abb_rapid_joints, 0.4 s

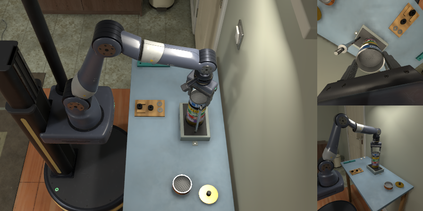R joints 1 31 69 0 79 -55, 550 -11 213, 0 0 -100, -80 60 0, 75. Torso joints 428. Base. Camera 390 -737 1284, 0 54 -84, 100 1 1
MoveAbsJ [1.4,31.4,69.4,0.2,79.0,-54.9], vmax, fine, tool0;
g_MoveTo 74.7;
Set_torso [427.8];
Set_base [0.0,0.0,0.0];

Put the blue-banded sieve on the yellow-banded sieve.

MoveAbsJ [1.5,31.4,69.7,0.2,78.7,-55.0], vmax, fine, tool0;
g_MoveTo 66.4;
